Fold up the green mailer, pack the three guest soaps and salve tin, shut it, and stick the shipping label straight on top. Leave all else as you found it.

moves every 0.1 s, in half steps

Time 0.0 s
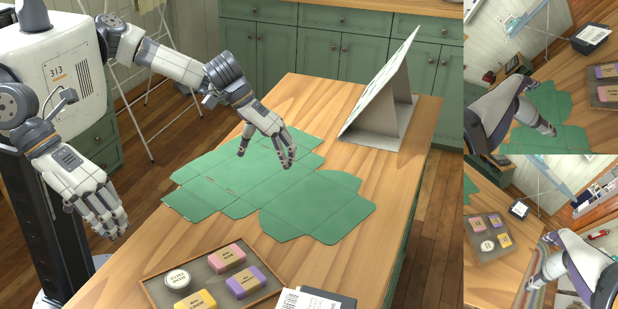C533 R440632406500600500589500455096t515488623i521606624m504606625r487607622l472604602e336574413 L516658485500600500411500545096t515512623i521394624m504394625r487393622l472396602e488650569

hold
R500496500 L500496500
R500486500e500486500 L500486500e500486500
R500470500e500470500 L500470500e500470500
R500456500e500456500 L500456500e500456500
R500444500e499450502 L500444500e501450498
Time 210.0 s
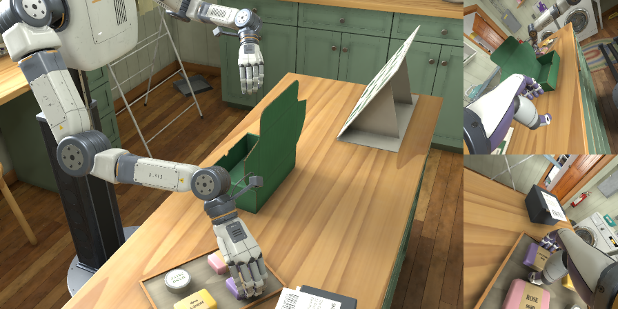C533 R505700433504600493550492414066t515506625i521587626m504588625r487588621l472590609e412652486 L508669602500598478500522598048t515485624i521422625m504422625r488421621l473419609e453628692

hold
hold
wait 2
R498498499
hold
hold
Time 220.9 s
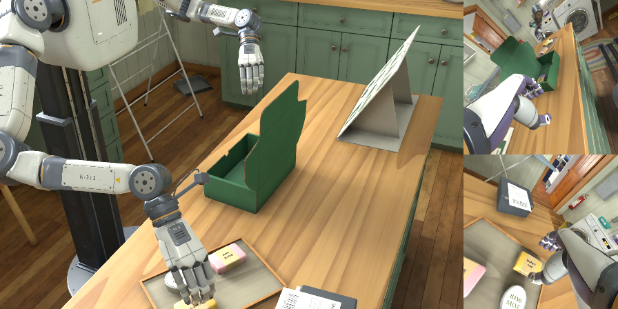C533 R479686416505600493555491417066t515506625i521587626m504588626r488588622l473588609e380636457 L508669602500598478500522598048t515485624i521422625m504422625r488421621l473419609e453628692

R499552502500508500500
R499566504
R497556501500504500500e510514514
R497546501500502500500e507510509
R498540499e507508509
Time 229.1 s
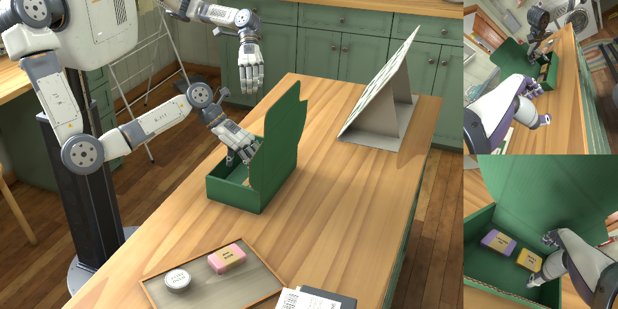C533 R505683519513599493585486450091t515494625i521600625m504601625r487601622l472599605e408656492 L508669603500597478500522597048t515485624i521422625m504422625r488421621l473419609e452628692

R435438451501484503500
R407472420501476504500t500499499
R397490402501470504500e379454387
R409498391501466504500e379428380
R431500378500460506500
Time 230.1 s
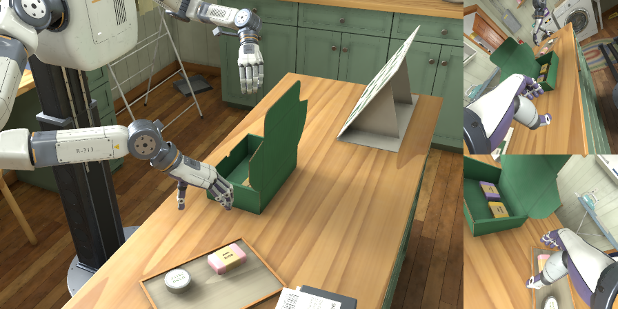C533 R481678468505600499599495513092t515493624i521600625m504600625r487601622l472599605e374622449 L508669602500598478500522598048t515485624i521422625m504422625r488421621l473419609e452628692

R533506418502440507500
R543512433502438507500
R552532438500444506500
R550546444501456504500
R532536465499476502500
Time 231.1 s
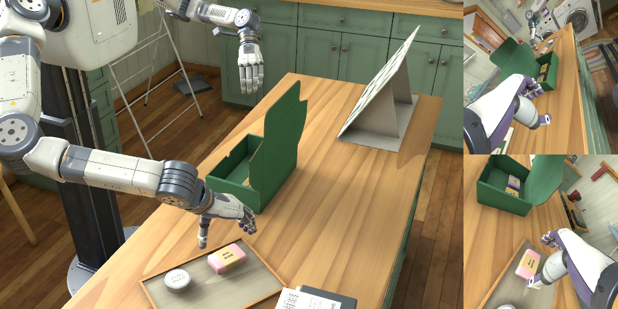C533 R492685451500600500583500555092t515493624i521600625m504600625r487601622l472599605e395623450 L508669603500598478500522598048t515485624i521422625m504422625r488421621l473419609e452628692

hold
hold
hold
hold
hold
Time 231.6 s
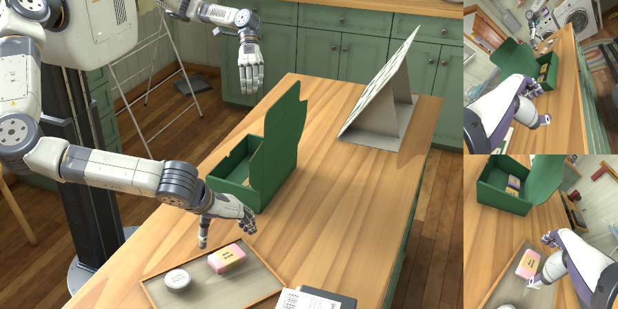C533 R492685451500600500583500555092t515493624i521600625m504600625r487601622l472599605e395623450 L508669603500598478500522598048t515485624i521422625m504422625r488421621l473419609e452628692

R500528500
R500554500
R499564502
R500552500
R500546500
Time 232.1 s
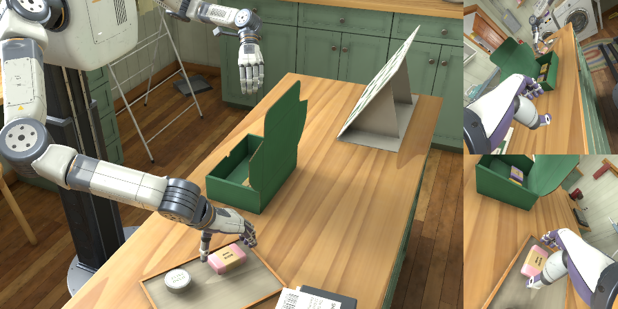C533 R492697451500600501583500555092t515493624i521600625m504600625r487601622l472599605e397627453 L508669602500598478500522598048t515485624i521422625m504422625r488421621l473419609e452628692

R500540500
R500524500
R500510500
hold
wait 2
Rt500507500i500494500m500495500r500496500l500496502
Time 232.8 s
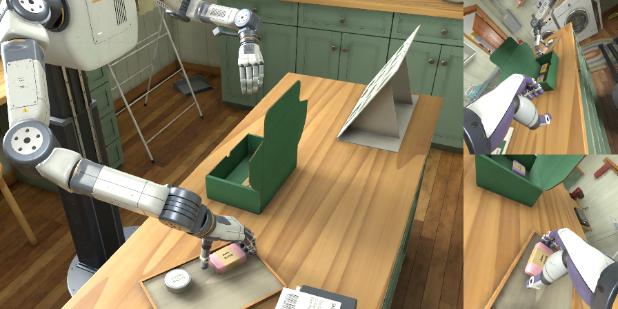C533 R492701451500600500583500555092t515493624i521600625m504600625r487601622l472599605e399629455 L508669603500598478500522598048t515485624i521422625m504422625r488421621l473419609e452628692

hold
Rt500506500i500495500m500495500l500496502
Rt500507500i500495500m500495500r500496500l501496502
Rt500507500i500495500m500495500l501496502
Rt500502500i500495500m500495500r500496500l500496501
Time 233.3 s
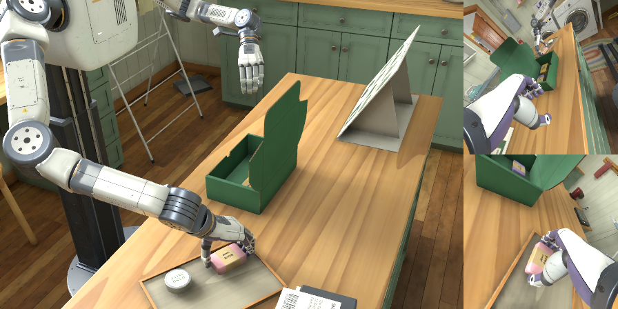C533 R492701451500600500583500555076t515502624i521592625m504593625r488595622l472593608e398629455 L508669602500598478500522598048t515485624i521422625m504422625r488421621l473419609e452628692

Rt500504500i500498500m500499500r500492500l500496501
Rt500512501i500495501m500498500
Rt501520500i500492501m500497500r500499500
Rt501522500i500491501m500496500r500499500
Ri500490500
Rm500495500
Rt500519499
hold
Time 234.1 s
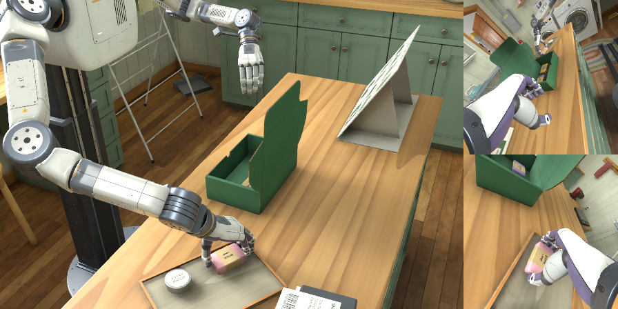C533 R492701451500600500583500555073t516504624i521591625m504592625r487592622l473585610e399629455 L508669603500598478500522598048t515485624i521422625m504422625r488421621l473419609e452628692

hold
R500460500
R496422501500498500500
R478394507500490500500
R455402524500478500500
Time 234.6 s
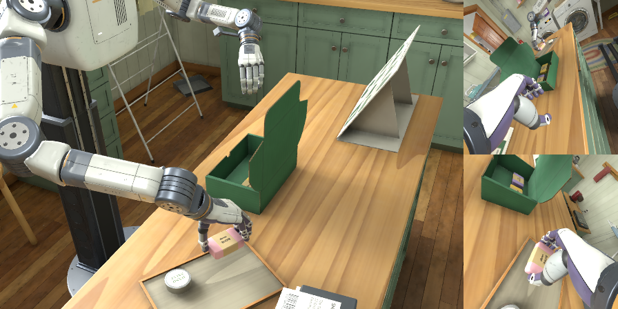C533 R489687452500600500581500559073t516504624i521591625m504592625r487592622l473585610e395625451 L508669602500597478500522597048t515485624i521422625m504422625r488421621l473419609e452628692

R439424559500468500500e442462471
R435448592502462501500e450472480
R457474625502466501500t499519500e475492493
R487488642502472501500e506512506
R509498654502478501500e533524516
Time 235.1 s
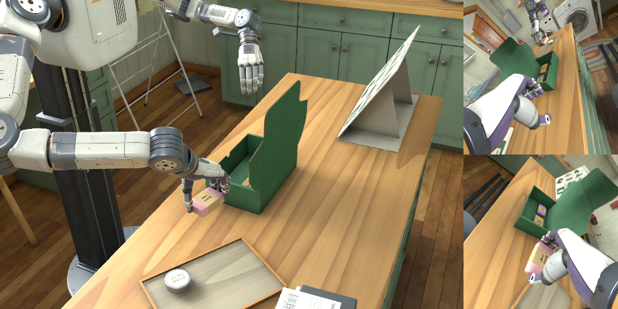C533 R480678478500600500563500578073t515504624i521591625m504592625r487592622l473585610e386620448 L508669602500598478500522598048t515485624i521422625m504422625r488421621l473419609e452628692

R520500652502480501500e550530522
R531500645500484500500e566534530
R543502641500484500500e584536538
R557502637500486500500e597534550
R562510628502486501500
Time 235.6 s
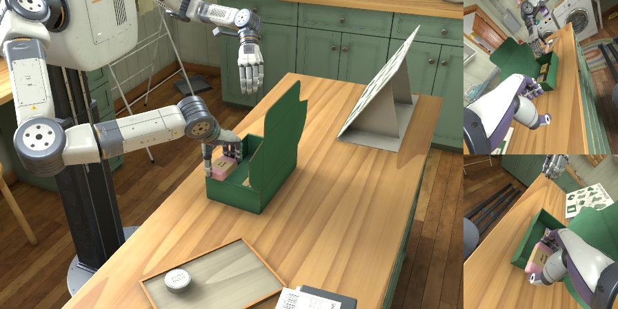C533 R490678512500600500552500586073t515504625i521591625m504592625r487592622l473585610e403628456 L508669602500598478500522598048t515485624i521422625m504422625r488421621l473419609e453628693

R549534594500490500500
R529564555500494500500
R510586520
R502588507
R498570499
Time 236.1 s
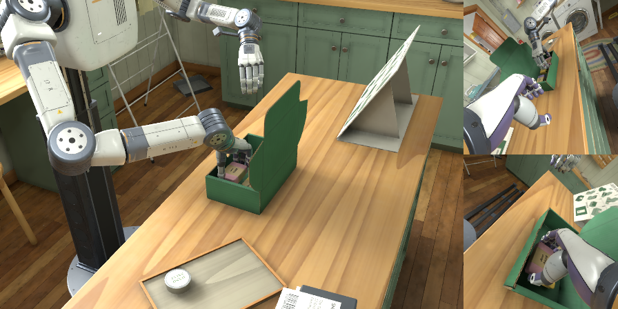C533 R495695523499600500548500587073t515504625i521591625m504592625r487592622l473585610e413636466 L508669602500598478500522598048t515485624i521422625m504422625r488421621l473419609e452628692

R500546500 L500500500
R501532498
R500528500
hold
hold
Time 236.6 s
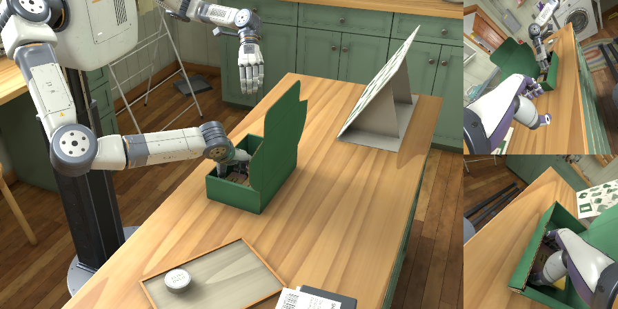C533 R495701523499600500548500587073t515504625i521591625m504592625r487592622l473586610e412639469 L508669602500598478500522598048t515485624i521422625m504422625r488421621l473419609e452628693

R500500500
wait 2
Rt500510500i500495500m500497500r500499500l500501500
Rt499500500i500499500m500499500r500500501l500499500
Rt500498500i500502500m500502500r500502500l500502499
Rt500496500i500504500m500504500r500504500l500504499
Rt500495500i500506500m500506500r500506499l500507498
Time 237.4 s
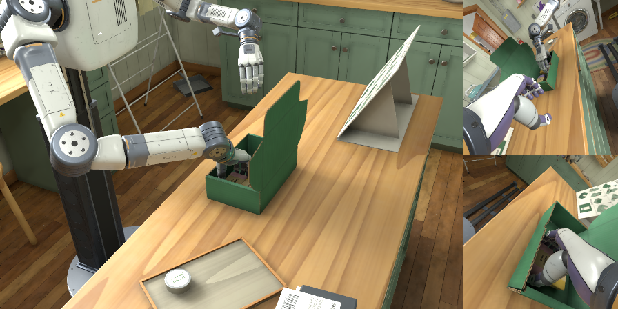C533 R495701523499600500548500587080t514500624i521595625m504595625r487595622l473589609e412639469 L508669602500598478500522598048t515485624i521422625m504422625r488421621l473419609e452628692

Rt500495500i500504500m500504500r500504500l500508497
Rt501498500l499507497
hold
Rl499505498
hold
R500492500
R500478500
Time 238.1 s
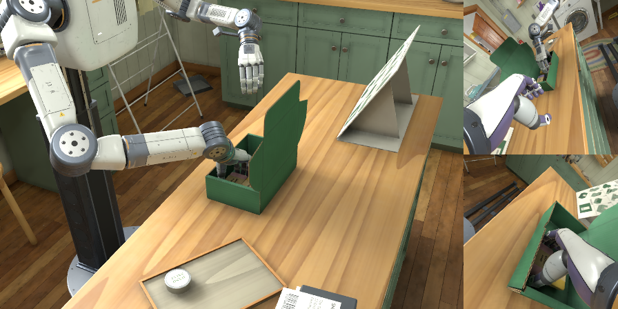C533 R495701523499600500548500587086t515497624i521598625m504598625r487598622l472598606e412639469 L508669602500598478500522598048t515485624i521422625m504422625r488421621l473419609e452628692

R501460498
R500446500
R501426498
R501408498
R490410475500504500500e489460460
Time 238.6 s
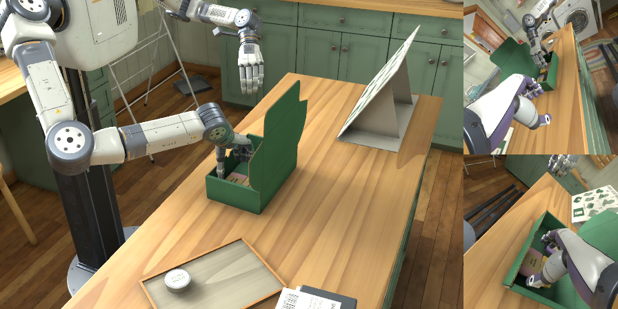C533 R495689522500600500549500587086t515497624i521598625m504598625r487598622l472598606e413634465 L508669602500597478500522597048t515485624i521422625m504422625r488421621l473419609e452628692

R470436436500514500500
R450470397502522501500
R442490377502526501500
R444498372500526500500
R448500371500530500500
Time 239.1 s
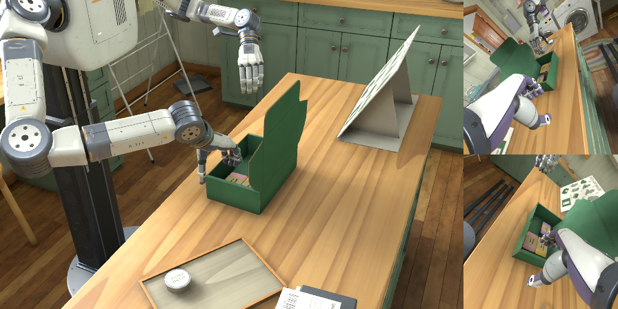C533 R486678503500600501560500580086t515497624i521598625m504598625r487598622l472598606e395626452 L508669602500597478500522597048t515485624i521422625m504422625r488421621l473419609e452628692

R453504371499534502500
R459506366499538502500
R462508368500538500500
R462508363500540500500
R461510365500538500500e443460486
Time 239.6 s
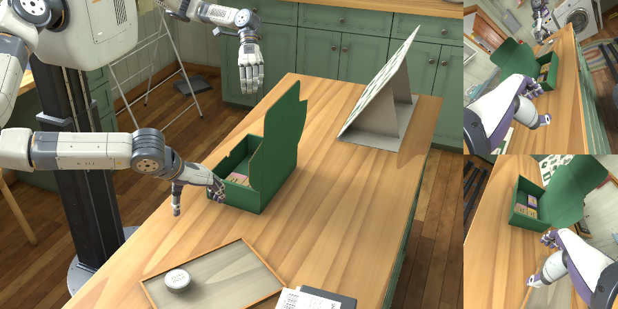C533 R475679471500600501581500559086t515497624i521598625m504598625r487598622l472598606e376618446 L508669602500597478500522597048t515485624i521422625m504422625r488421621l473419609e452628692

R463514366500536500500
R464524368500526500500
R465538373499514502500
R470536400
R484522443
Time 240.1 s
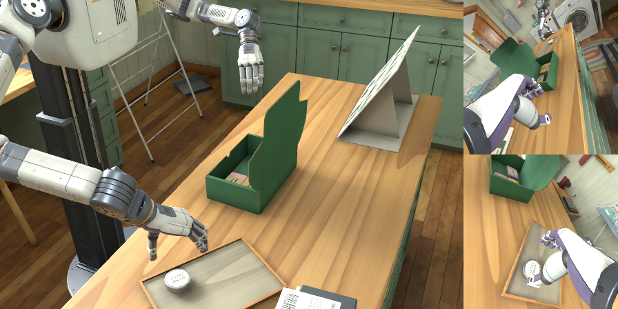C533 R466685437500600501592500539086t515497624i521598625m504598625r487598622l472598606e369614446 L508669602500597478500522597048t515485624i521422625m504422625r488421621l473419609e452628692

R495506483498500499500
hold
hold
hold
R500502500
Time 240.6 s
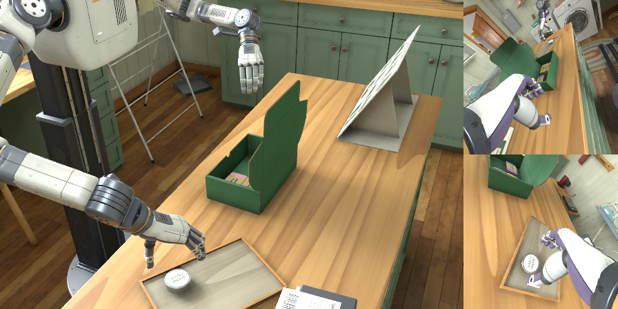C533 R465686435500600500592500539086t515497624i521598625m504598625r487598622l472598606e369615446 L508669603500597478500522597048t515485624i521422625m504422625r488421621l473419609e452628692

R500516500t500505500i500494500m500495500r500496500l500496502
R502540501
R502558501t500505500i500495500m500495500l500496502
R503560499t500504500i500497500m500499500r500496500
R501552498t500514501i500492501m500496500
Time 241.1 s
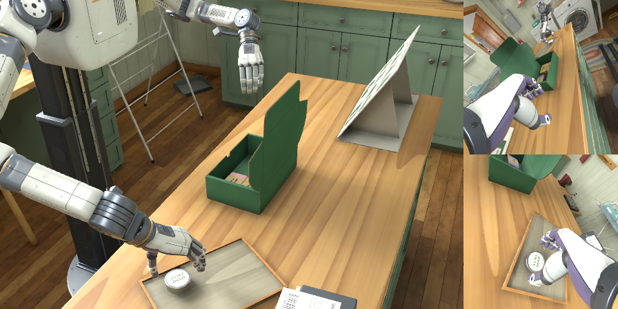C533 R465695435500600501592500539074t516503624i521591625m504593625r487594622l472593608e372619448 L508669603500598478500522598048t515485624i521422625m504422625r488421621l473419609e452628692

R500544500t499500500i500499500m500498500
R499532502i500502500
R500516500
hold
hold
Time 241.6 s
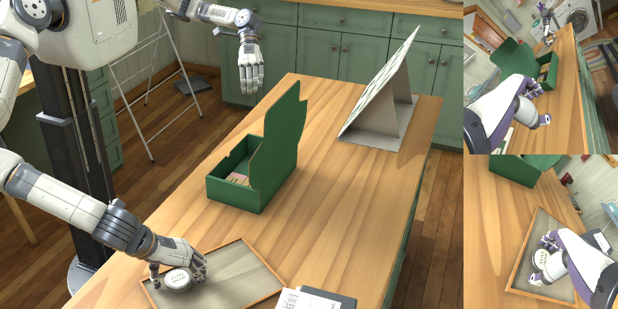C533 R465701435500600500592500539073t515503625i521591626m504590625r487591622l472593608e374623449 L508669602500598478500522598048t515485624i521422625m504422625r488421621l473419609e452628692

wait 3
Rt500504500i500496500m500495500r500496500l500496501
hold
Rt500504500i500496500m500495500r500496500l500494501
Rt500504500i500496500m500495500r500496500l500494500
Rt500504500i500495500m500495500r500496500l500494500
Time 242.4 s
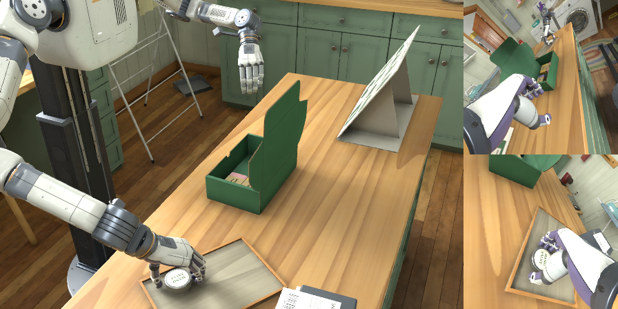C533 R465701435500600500592500539063t515507625i521586625m504584625r487586622l472586609e374623449 L508669602500598478500522598048t515485624i521422625m504422625r488421621l473419609e452628692

Rt500504500i500495500m500495500r500495500l500495500
Rt500504500i500495500m500495500r500495500l500494500
Rt500504500i500495500m500495500r500495500l500494500
Rt500499500i500495500m499500500r500495500l500495500
Ri500495500r500495500l500494500
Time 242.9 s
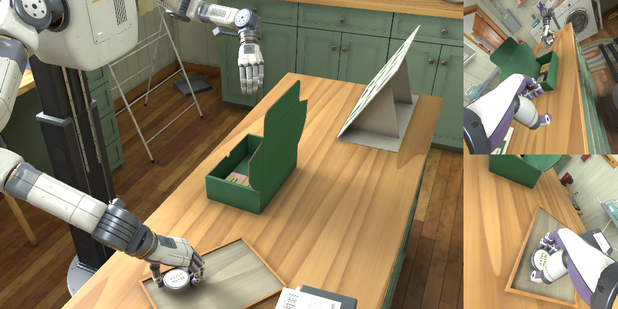C533 R465701435500600500592500539053t515511625i521579626m504580626r487579622l472577609e374623449 L508669602500598478500522598048t515485624i521422625m504422625r488421621l473419609e452628692

Ri500495500r500494500l500494500
Rt500502500i500499500m500499500l501500500
Rt501509499i500497499m501497499l500502500
Rt501516499i500494499m501496499
Rt501519498i500491499m500495499r500497499
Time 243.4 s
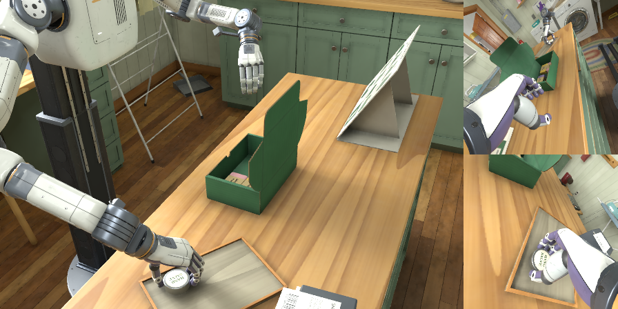C533 R465701435500600500592500539051t515512624i521575625m504579625r487574622l472574609e374623449 L508669602500598478500522598048t515485624i521422625m504422625r488421621l473419609e452628692

Rt500517498
Rt500518497i499489498m500492499r501495499l500498500
Rr501496499
hold
Rt500519498m501494499
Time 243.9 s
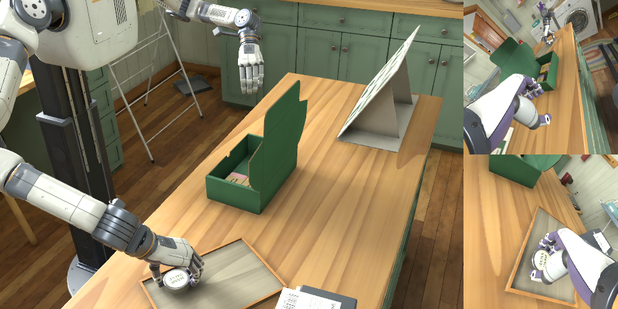C533 R465701435500600500592500539049t516512624i521574625m504578625r487573622l472573609e374623449 L508669602500598478500522598048t515485624i521422625m504422625r488421621l473419609e452628692

hold
R500494500
R500462500
R501428503500498500500e481458481
R508410524500494500500
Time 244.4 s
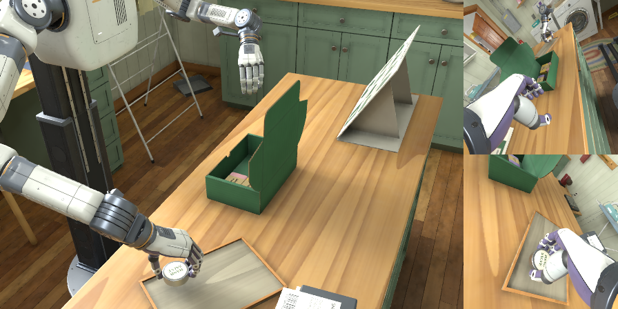C533 R465693436500600500592500540049t516512625i521574625m504578625r487573622l472573609e372619448 L508669602500598478500522598048t515485624i521422625m504422625r488421621l473419609e452628692

R515418554500488500500
R525444592500480500500
R532466618502474501500
R539480635502470501500
R539482639502470501500t499519497
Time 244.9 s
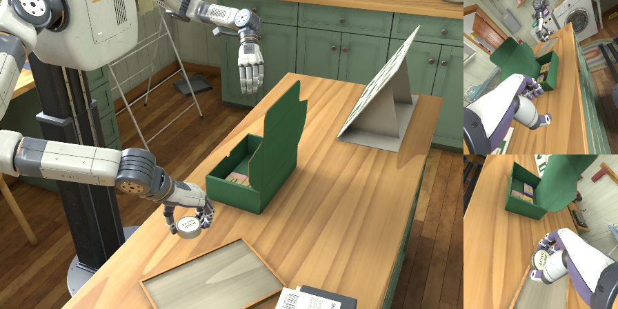C533 R472682461500600500582500557049t516512625i521574625m504578625r487573622l472573609e374617446 L508669602500598478500522598048t515485624i521422625m504422625r488421621l473419609e452628692

R538484637500470500500e550522507
R538484639500468500500
R539484635500470500500
R541486634502472501500
R550490635503476499500
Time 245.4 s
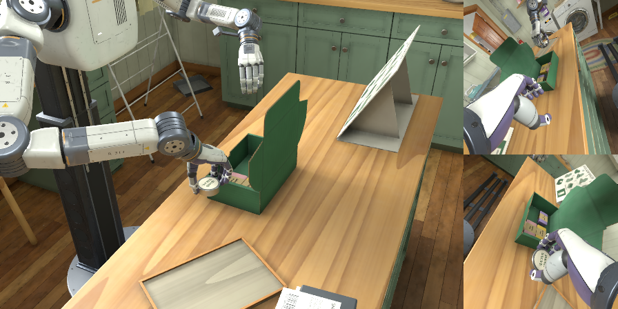C533 R482678493499600500566500575049t515512624i521574625m504578625r487573622l472573609e389624450 L508669602500598478500522598048t515485624i521422625m504422625r488421621l473419609e453628693

R555496632501480498500
R559498632500484500500
R562500628500484500500
R562502628500486500500
R562504628501486498500e600516570
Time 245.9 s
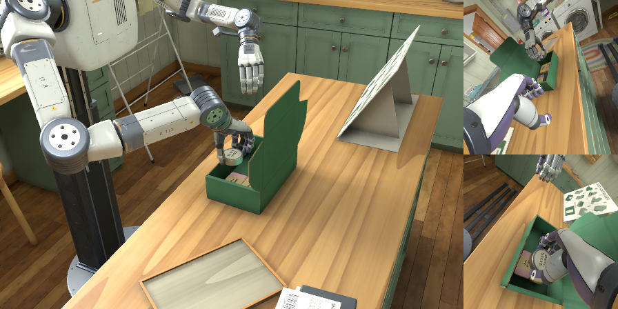C533 R497678525499600500555500583049t515512624i521574625m504578625r487573622l472573609e412632462 L508669602500598478500522598048t515485624i521422625m504422625r488421621l473419609e453628693

R561508626501486498500
R558518616501486498500
R539542582
R519568541500496500500
R504584508
